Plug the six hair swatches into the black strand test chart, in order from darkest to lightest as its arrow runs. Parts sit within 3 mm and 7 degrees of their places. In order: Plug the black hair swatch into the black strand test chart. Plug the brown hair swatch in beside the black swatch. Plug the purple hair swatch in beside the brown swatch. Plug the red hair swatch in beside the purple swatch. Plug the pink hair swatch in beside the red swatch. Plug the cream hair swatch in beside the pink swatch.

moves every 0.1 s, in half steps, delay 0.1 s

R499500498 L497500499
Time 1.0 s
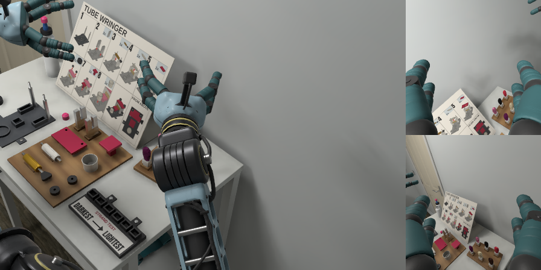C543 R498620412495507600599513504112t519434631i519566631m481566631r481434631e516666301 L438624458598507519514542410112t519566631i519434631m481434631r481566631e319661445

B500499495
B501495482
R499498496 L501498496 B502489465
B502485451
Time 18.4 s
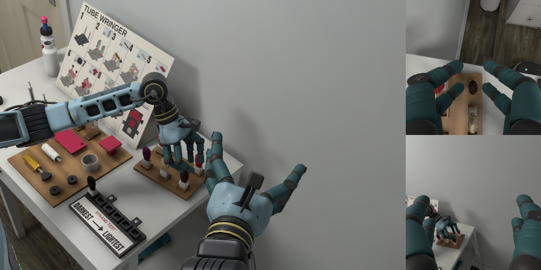C543 R528620364530507595594513470112t519434631i519566631m481566631r481434631e508666253 L508712445545584469444499417026t519521631i519479631m481479631r481521631e411685444

L498548501e497520484
L498564501501500497500
L497570499
L497566499
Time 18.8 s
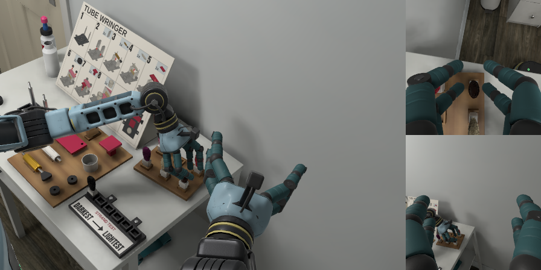C543 R528620364530507595594513470112t519434631i519566631m481566631r481434631e508666253 L508721445545584469444500417026t519521631i519479631m481479631r481521631e411688442

L497550499
L497534499
L498516501
hold
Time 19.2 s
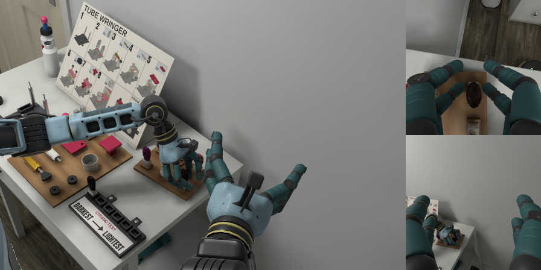C543 R528620364529507595594513470112t519434631i519566631m481566631r481434631e508666253 L508730445546584469444500417026t519521631i519479631m481479631r481521631e410691440

hold
Lt500496500i500505500m500505500r500495500
hold
Lt500496500i500505500m500505500r500495500
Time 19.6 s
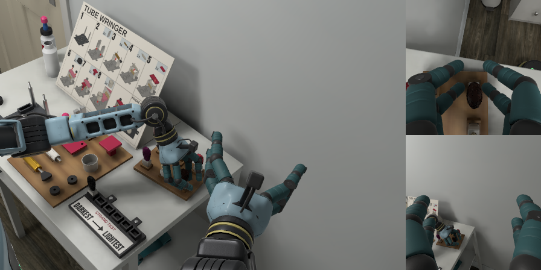C543 R528620364529507595594513470112t519434631i519566631m481566631r481434631e507666253 L508730445546584470444500417022t519519631i519481631m481481631r481519631e410691440

Lt500496500i500505500m500505500r500495500
Lt500496500i500505500m500505500r500495500
Lt500496500i500505500m500505500r500495500
Lt500496500i500505500m500500499r500500499
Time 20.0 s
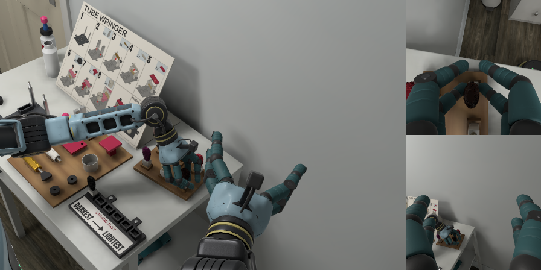C543 R528620364529507595594513470112t519434631i519566631m481566631r481434631e507666253 L508730445546584470444500417011t519514631i519487631m481485632r481515632e410691440

Lt500496500i500505500m500500499r500500499
Lt500496500i500505500
Lt500496500i500505500
Lt500495500i500504500
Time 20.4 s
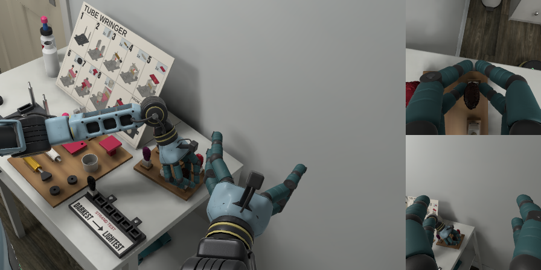C543 R528620364529507595594513470112t519434631i519566631m481566631r481434631e507666253 L508730445546584470444500417000t519509631i519492631m481485631r481515631e410691440

Lt500497500i500501500
Lt500498498i500505497m500505498r500494498
Lt500499498i500505497
Lt500497498i500506497m500506498r500493498
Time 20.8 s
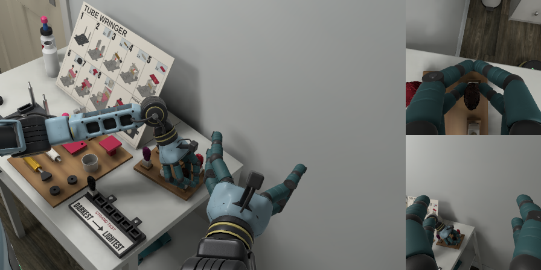C543 R528620364529507595594513470112t519434631i519566631m481566631r481434631e507666253 L508730445546584470444500417000t519507631i519494631m481485631r481515631e410691440

Lt500497499
Lm500506499
hold
hold
hold
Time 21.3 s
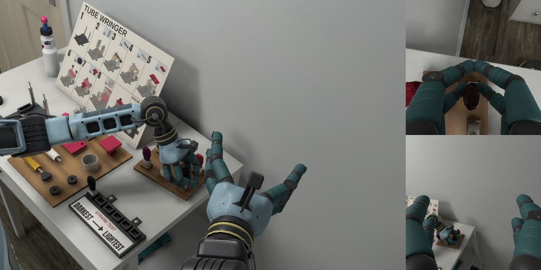C543 R528620364529507595594513470112t519434631i519566631m481566631r481434631e507666253 L508730445546584470444500417000t519507630i519495631m481485631r481514631e410691440

L497482499
L493464498
L477446493
L456440487500502500500
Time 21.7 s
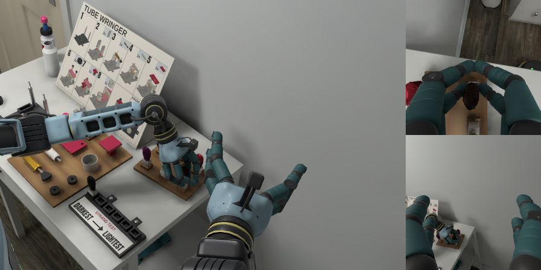C543 R528620364529507595594513470112t519434631i519566631m481566631r481434631e507666253 L508727445546584470444501417000t519507630i519495631m481486631r481514631e410690440

L425450476500506500500
L398466466500510500500t500498499e410510514
L380484461502512499500e391510508
L373496459502514499500i500504498
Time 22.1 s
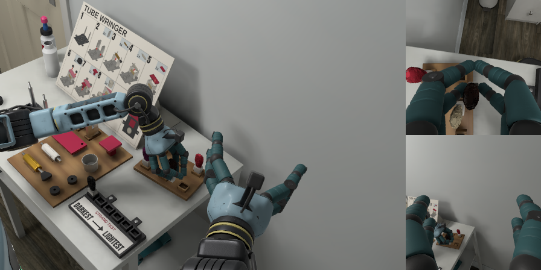C543 R528620364529507595594513470112t519434631i519566631m481566631r481434631e507666253 L497719442546584470442502418000t519507630i519495631m481486631r481514631e398690444

L373504459500514500500
L373508459500514500500
L375512459501514502500e377462496
L380516459501512502500e381450490
